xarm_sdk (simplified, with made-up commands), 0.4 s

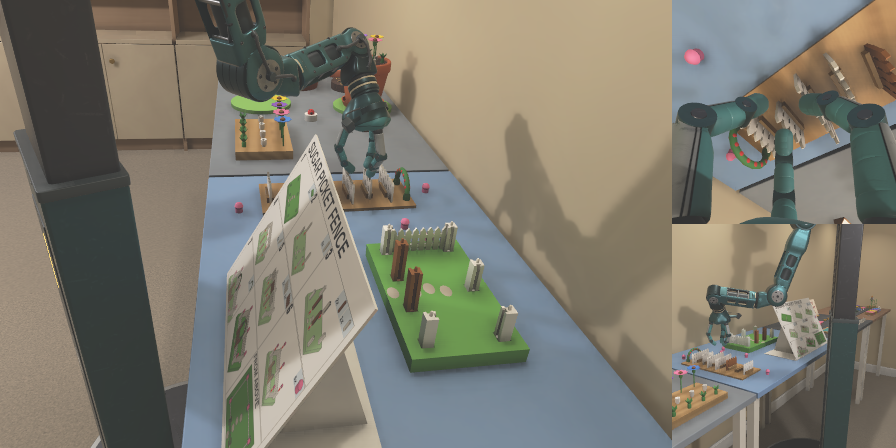R 438 29 101, 1 -2 -100, -1 100 -2, 33, tips 0 -25 152, 21 12 152, -22 13 152. Base. Camera -196 -771 559, 50 70 -51, 83 -56 5
arm.set_servo_cartesian([438.3, 28.7, 100.7, -179.0, 0.4, -179.5])
arm.set_gripper_position(190)
arm.move_thumb(0.0, -24.9, 152.3)
arm.move_index(21.2, 12.2, 152.1)
arm.move_middle(-21.8, 12.6, 152.2)
base.move(0.0, 0.0, 0.0)

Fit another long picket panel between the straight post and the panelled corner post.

arm.set_servo_cartesian([445.9, 81.8, 78.6, -180.1, -0.2, -173.3])
arm.move_thumb(0.0, -25.5, 152.5)
arm.move_index(21.8, 12.6, 151.8)
arm.move_middle(-21.8, 12.2, 152.1)
